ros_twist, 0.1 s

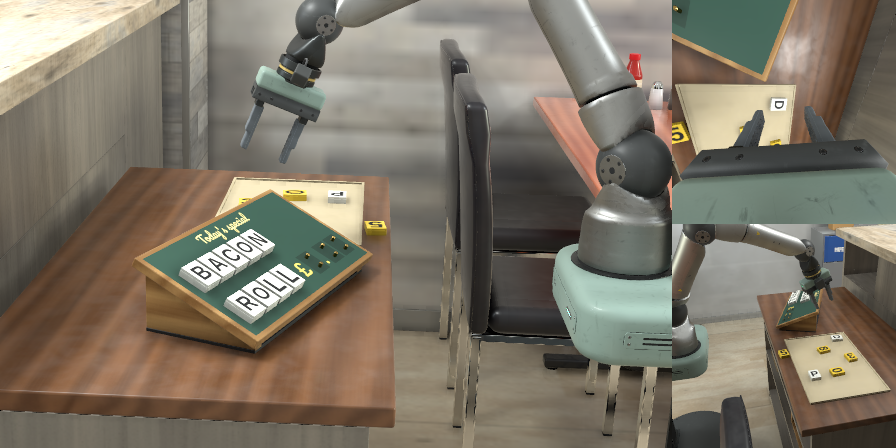R 624 -51 165, 37 5 -93, 91 16 37, 56. Camera 459 1719 590, 2 -95 -30, -100 -4 3

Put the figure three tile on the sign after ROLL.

twist: {linear: {x: 0.035, y: -0.145, z: -0.025}, angular: {x: 0.44, y: 0.04, z: -1.17}}
gripper: {position: 0.056}
